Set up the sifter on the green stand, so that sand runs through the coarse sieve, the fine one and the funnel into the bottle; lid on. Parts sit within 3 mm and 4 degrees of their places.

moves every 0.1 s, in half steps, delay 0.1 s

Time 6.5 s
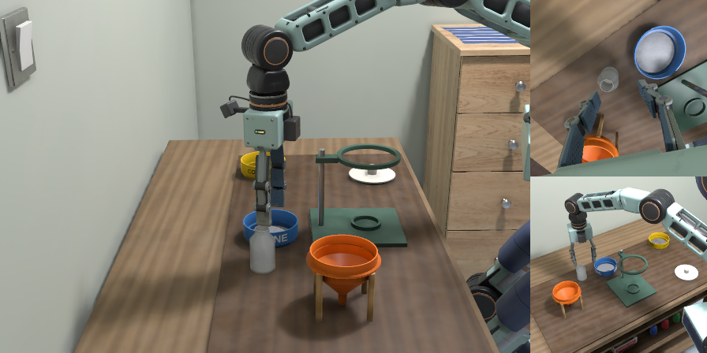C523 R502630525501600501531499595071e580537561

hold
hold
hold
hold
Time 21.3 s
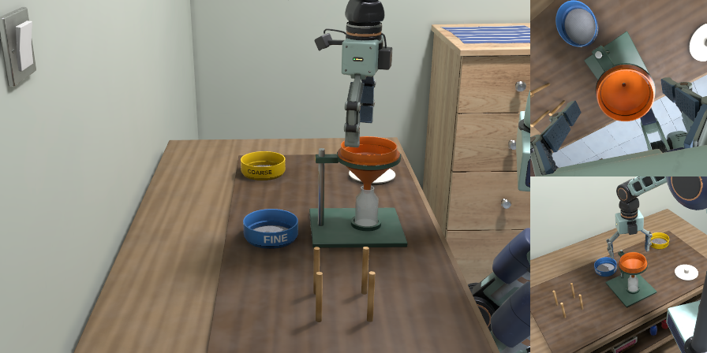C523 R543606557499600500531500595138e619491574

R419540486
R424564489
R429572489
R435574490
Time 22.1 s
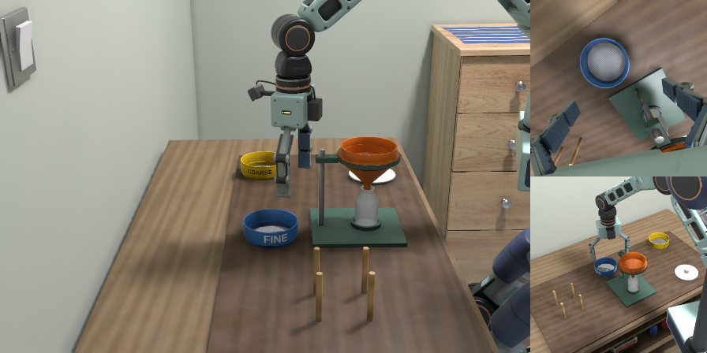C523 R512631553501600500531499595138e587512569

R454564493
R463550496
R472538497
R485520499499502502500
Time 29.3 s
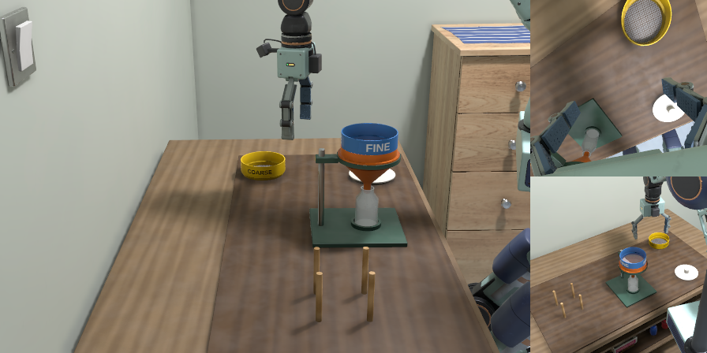C523 R518620607501600499531500595138e591508591

R449562575
R450560573501502503500
R452558568
R459552560
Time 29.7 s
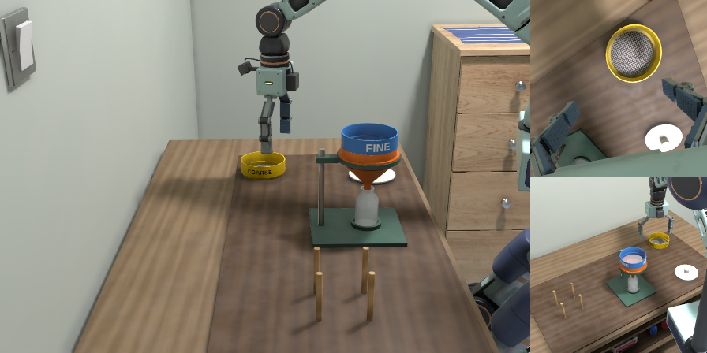C523 R506636625501600499531500595138e579523600

R467542548
R474530536
R485514519
hold
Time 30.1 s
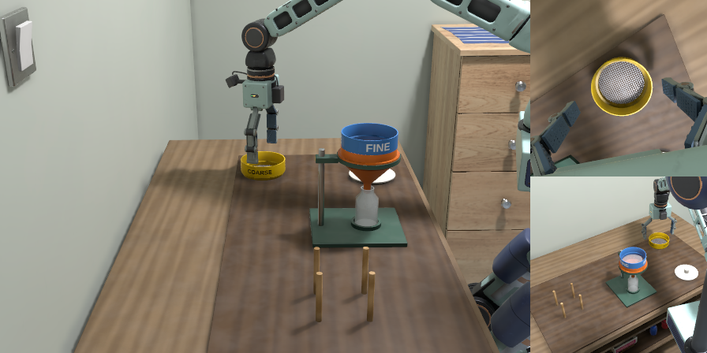C523 R499645636500600499531500595138e572537607

hold
R501500498
R500504500
R504518500
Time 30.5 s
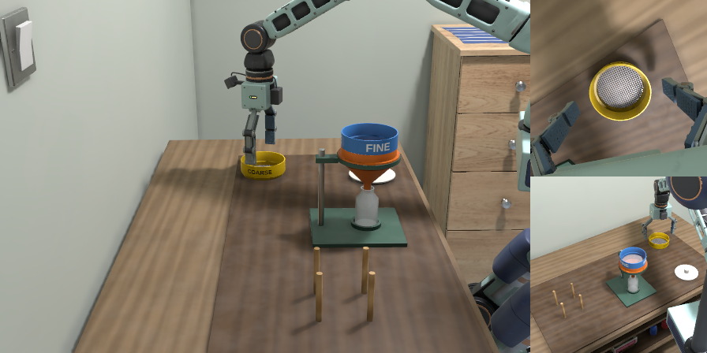C523 R498646637500600500531500595138e572537607

R509534500500500500463
R507530499
R503518499
R500506500
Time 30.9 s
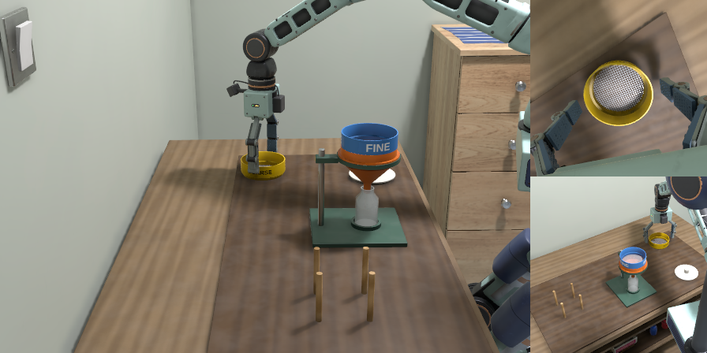C523 R500651637500600500531500595128e572539607

hold
hold
R506474494
R511450483500500500494
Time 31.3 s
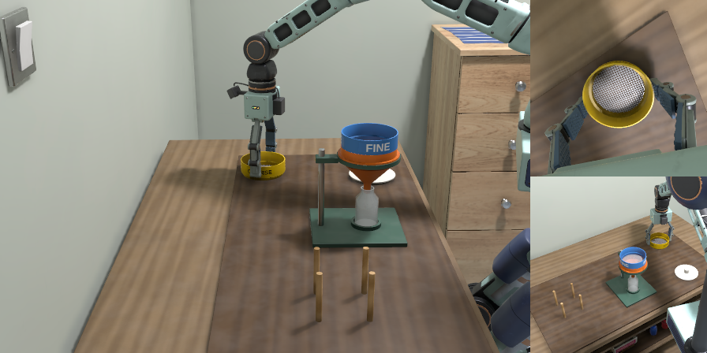C523 R499652637500600500531500595106e571539608

R525434461
R538434441
R546432432
R548430428
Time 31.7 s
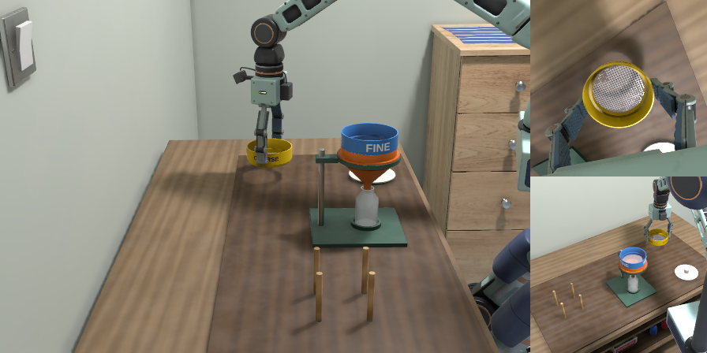C523 R505640629499600500531500595106e578526602

R548430428
R547432430
R545434429499500497500
R547432430
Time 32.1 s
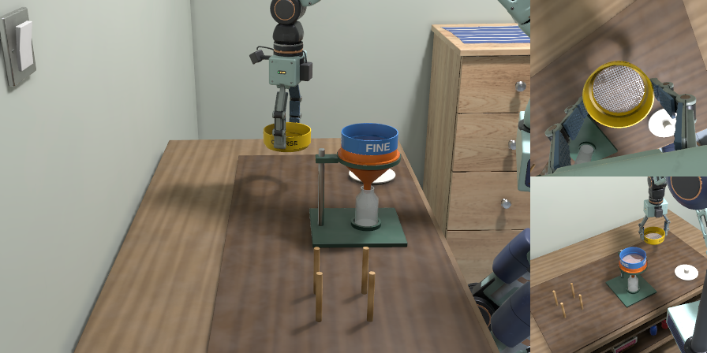C523 R514625614499600500531500595106e589510593

R548432428
R548432428
R547436430
R548436428
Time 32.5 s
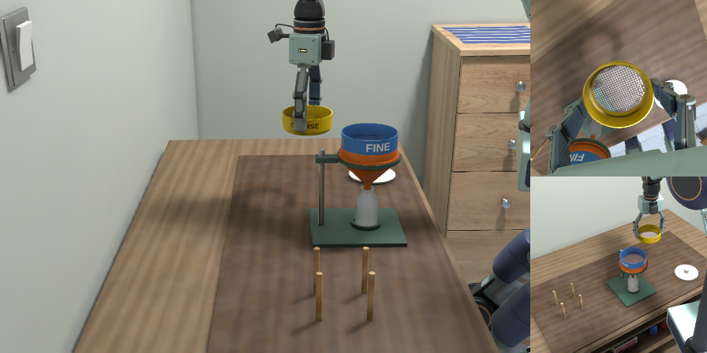C523 R525610598499600500531500595106e603499585

R550440424
R551446423
R552462419501498498500
R553482417
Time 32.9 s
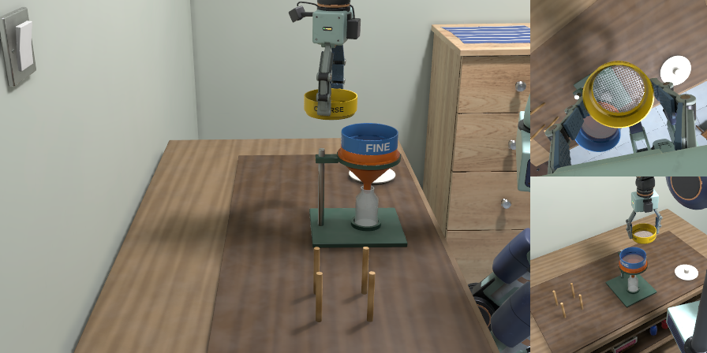C523 R535597582499600500531500595106e618492580

R552498419
R548506428
R538510441
R528510456
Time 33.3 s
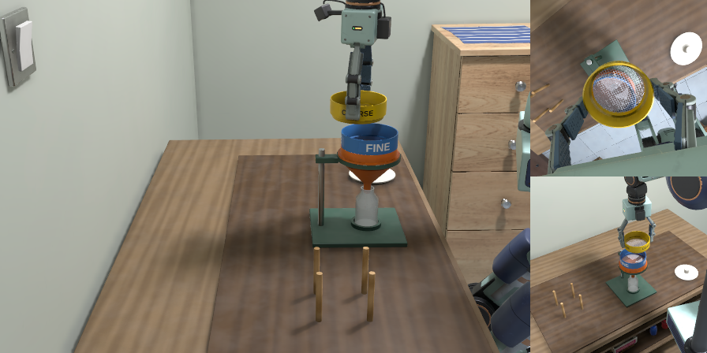C523 R547595564499600501531500595106e627489576

R515506476
hold
hold
hold
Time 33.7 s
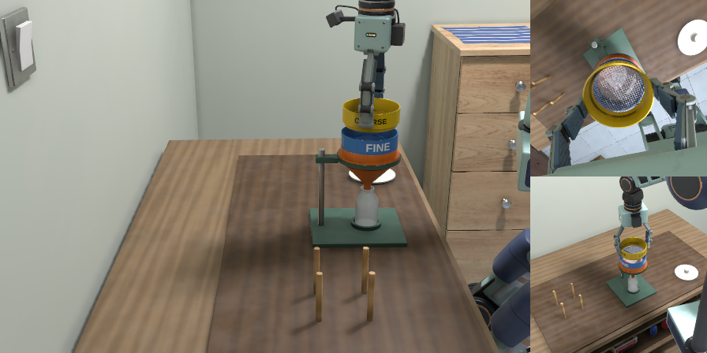C523 R550596558500600500531500595106e629489576

R500500500
hold
R500508500
R500522500
R500530500
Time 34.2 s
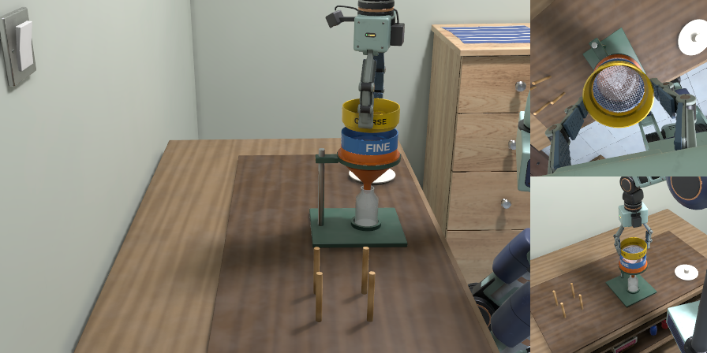C523 R550596558500600500531500595106e628489576

R498526499
R498516499500500500520
hold
hold
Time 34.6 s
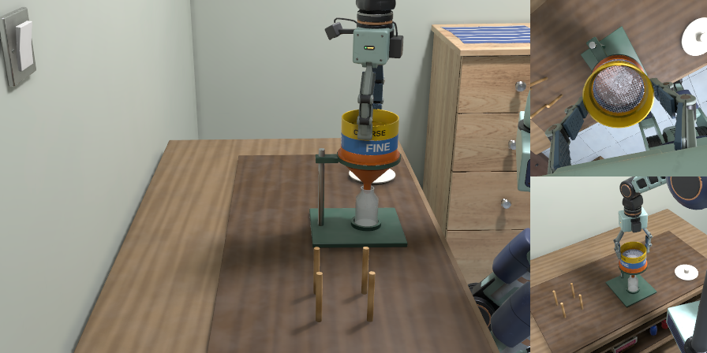C523 R550602558500600500531500595107e626489575

hold
hold
hold
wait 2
R500474500
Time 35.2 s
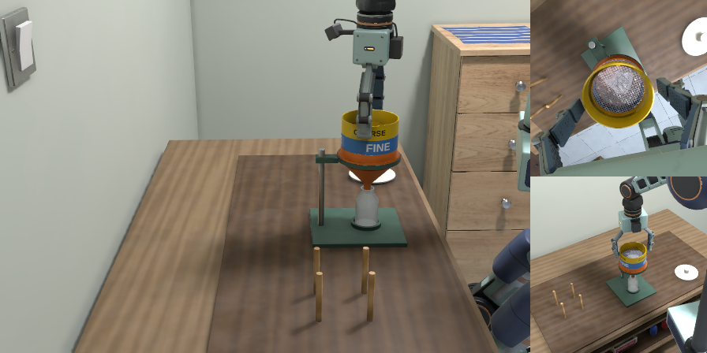C523 R550602558500600500531500595126e626489575

R502448505
R508444536
R513458573
R517474595
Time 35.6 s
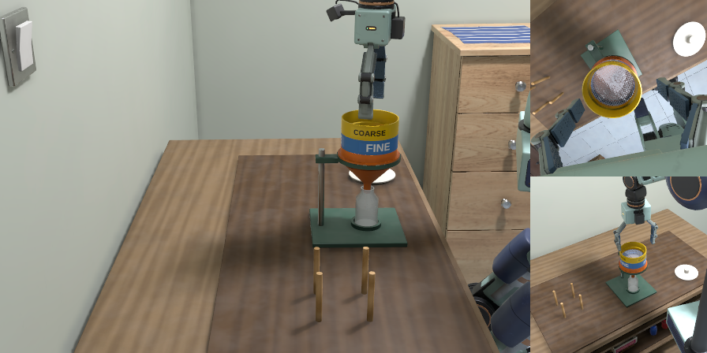C523 R551594561500600500531500595126e631488576

R520490602
R519506603
R519518603
R518536598
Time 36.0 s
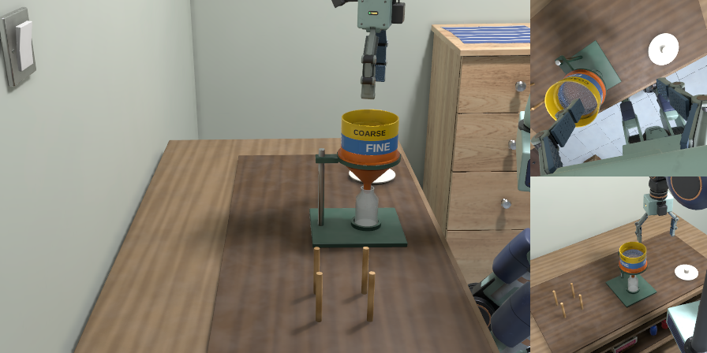C523 R555591583500600499531501595126e637487580

R517554591501502498480
R514570580
R512578570502500501461
R512586563
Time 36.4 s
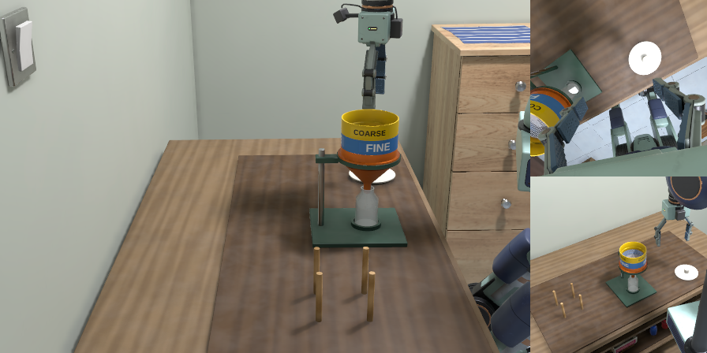C523 R559604605501600499531501595111e632488583

R510588558502500501462
R508592552
R508592549502500501490
R507588542
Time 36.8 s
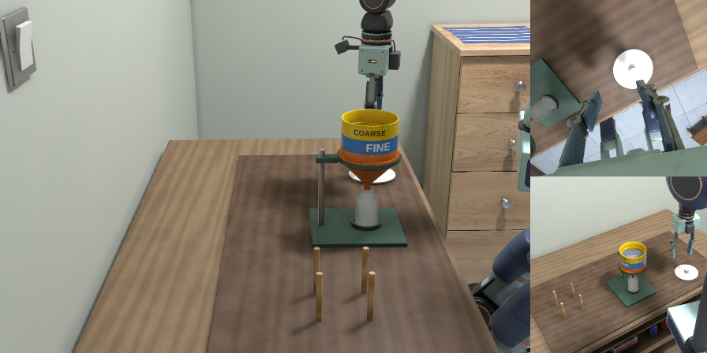C523 R561624617500600500531500595066e620492588

R506582535e439532529
R504564527e451528524
R503546520e466522521
R502524510e484512512
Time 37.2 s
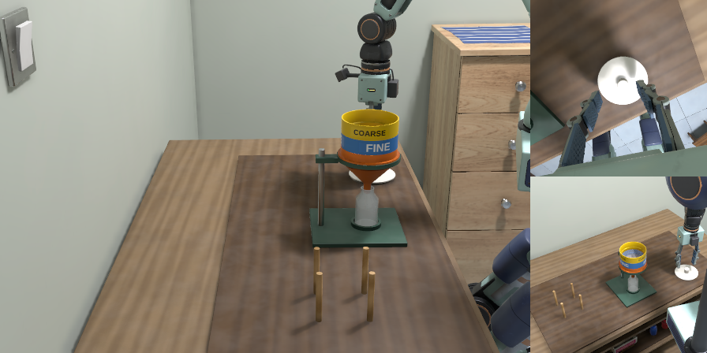C523 R563640625500600500531500595065e607498595

R501508503e495504504
hold
R500500500
R502504501
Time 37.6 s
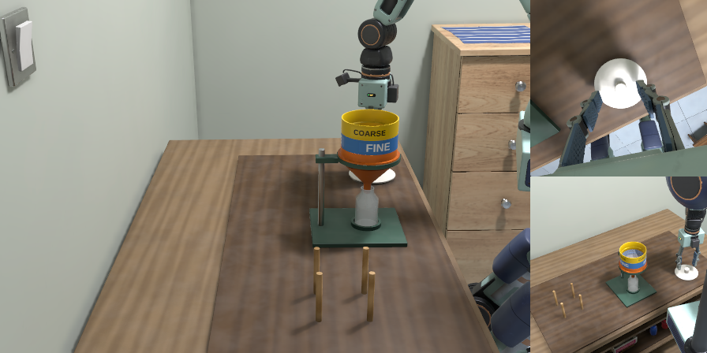C523 R563642626500600500531500595065e605500596

R504522502
R506540506498500499460
R504536505498500499460
R501518503499500502460
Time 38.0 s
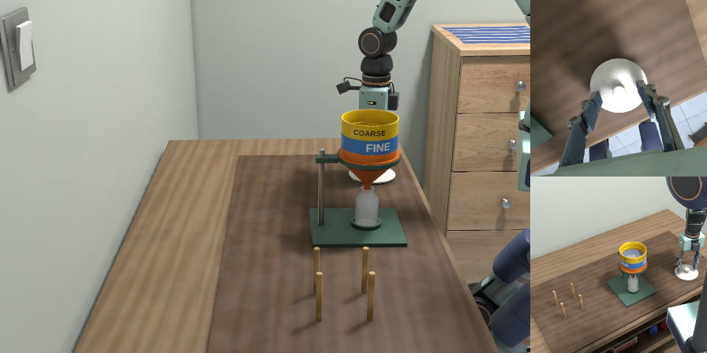C523 R564648627501600500531500595065e602502599

R500506500
hold
hold
R500500500500500500460
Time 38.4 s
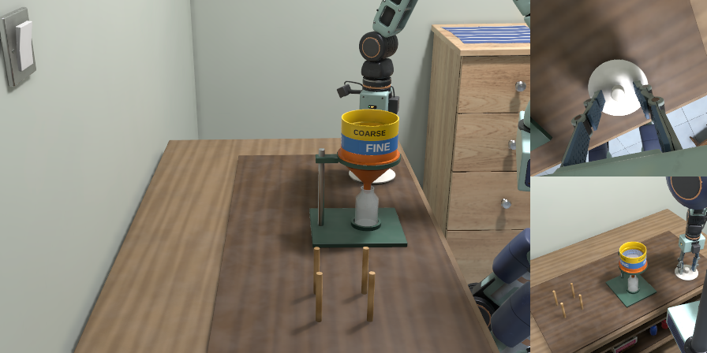C523 R564649627500600500531500595049e601503600

hold
hold
hold
R500472496
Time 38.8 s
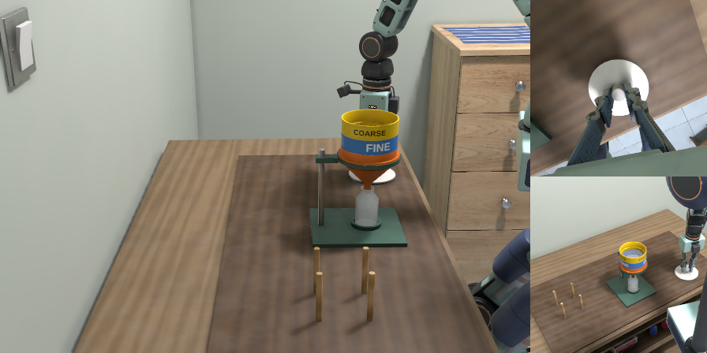C523 R564649627500600500531500595022e601503600

R498444487501500498492
R495422470
R491414457
R492406448
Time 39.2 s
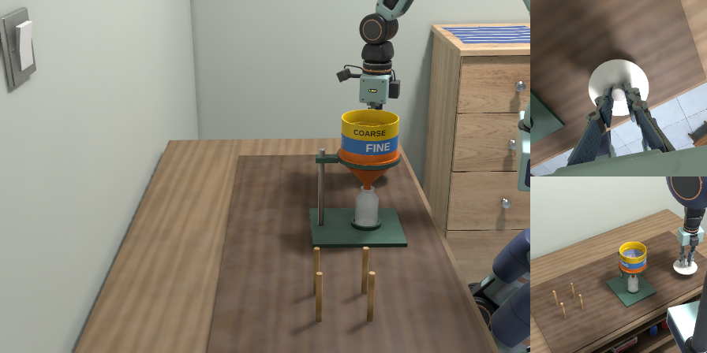C523 R563636622500600500531500595022e607498595

R492408448
R490406447
R490406447
R487406443500500500500
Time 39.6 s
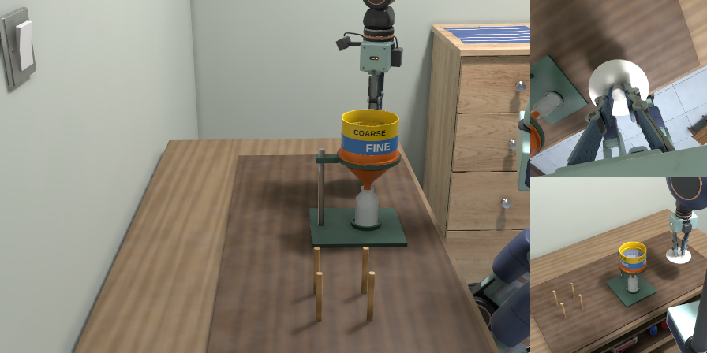C523 R561616610500600500531500595022e623490586

R488412442
R487412439
R488414434
R484424423
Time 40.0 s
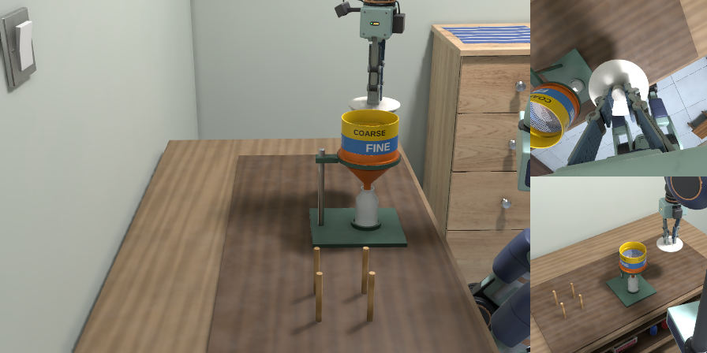C523 R558599599499600500531500595022e635487581

R484440416
R480462405
R479484400
R481502404
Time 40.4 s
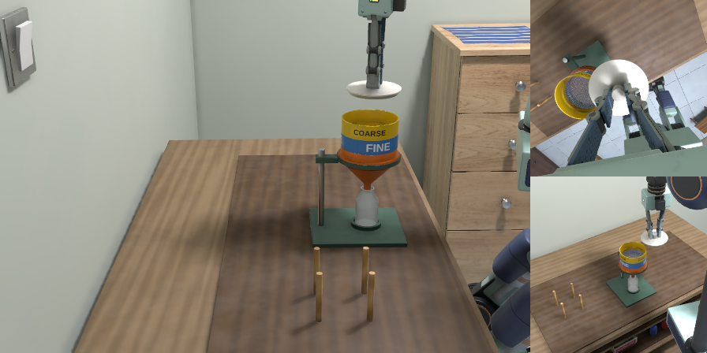C523 R554585578500600500531500595022e639487579

R482508411
R486512429
R489510449
R495506472
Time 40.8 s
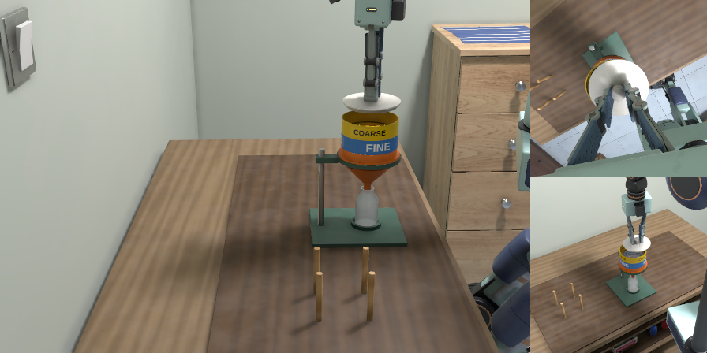C523 R551586561500600500531500595022e633488577

hold
hold
hold
hold
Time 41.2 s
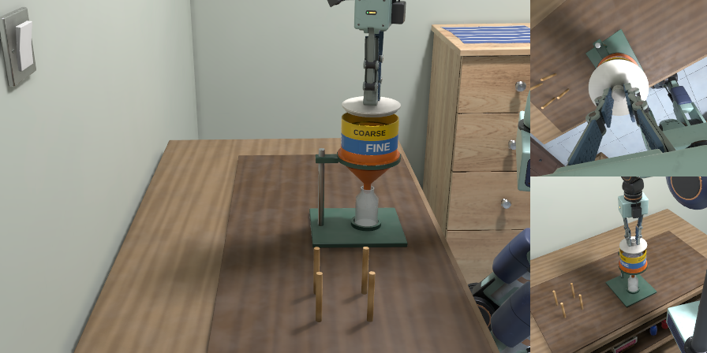C523 R550587558500600500531500595022e632488576

R500500500
R500508500
R498524499
R498530499
R500526500
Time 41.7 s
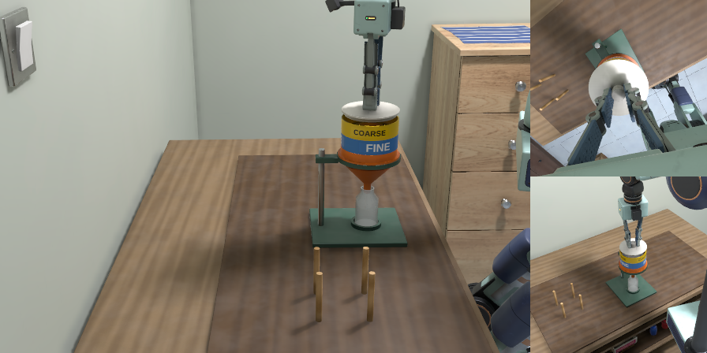C523 R550590558500600500531500595022e631488576

R500516500500500500523
R500506500
hold
hold
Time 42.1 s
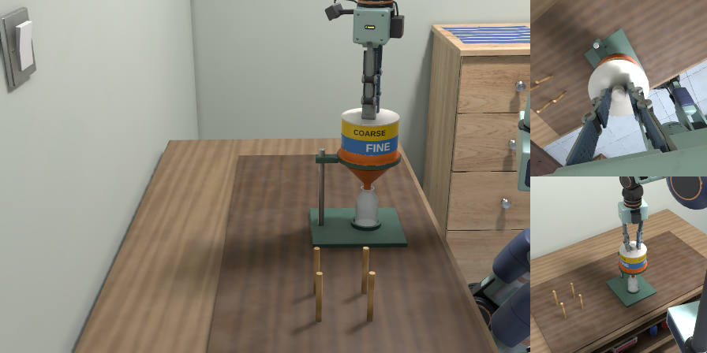C523 R550593558500600500531500595038e630488576

R500500500
hold
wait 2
R503468499500500500540
R505436498500500500540
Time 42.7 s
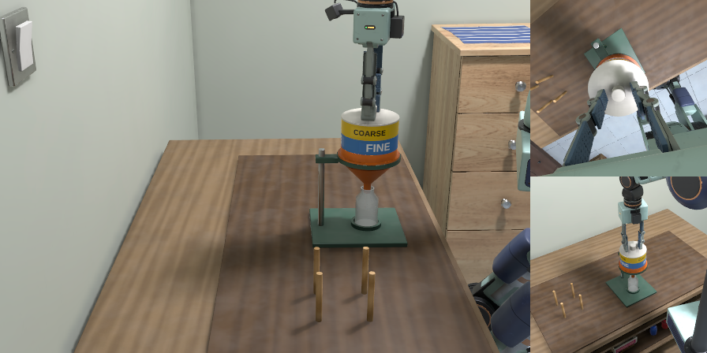C523 R550593558500600500531500595045e630488576

R516418495500500500540
R526420494500500500540
R530432491500500500540
R530450491500500500540
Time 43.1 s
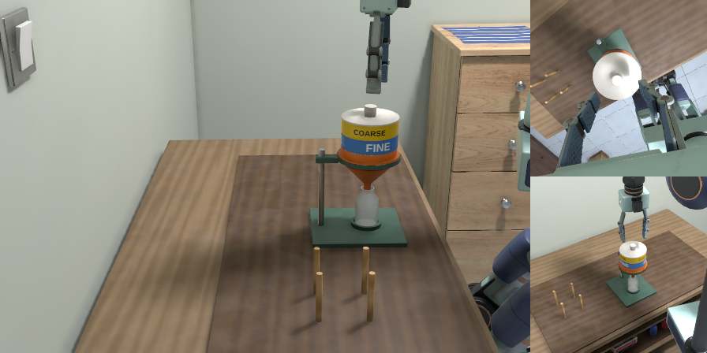C523 R553578557500600500531500595080e638487577

R517476493501500498540
R506492497501500498530
hold
hold
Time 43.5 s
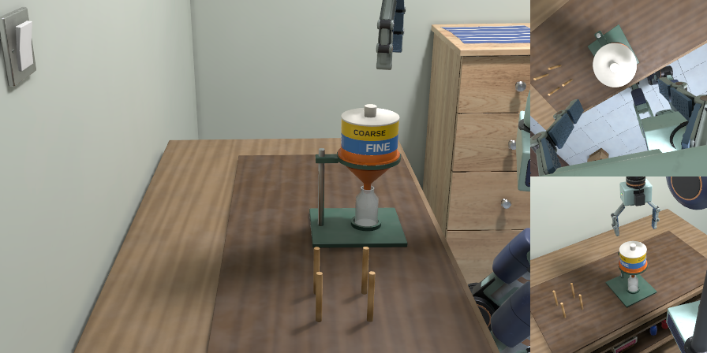C523 R557571556500600500531500595136e642487577

hold
hold
hold
hold
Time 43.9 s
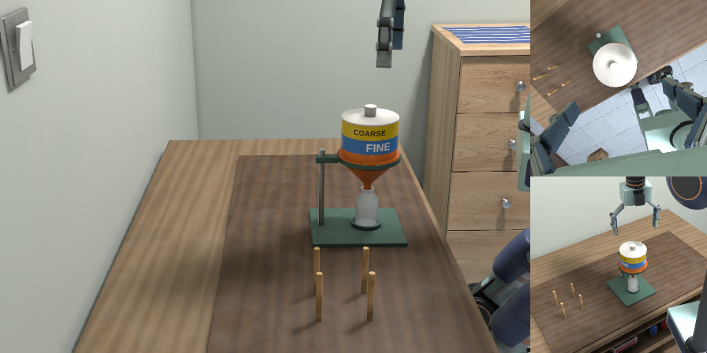C523 R557571556500600500531500595138e642487577

hold
hold
hold
hold
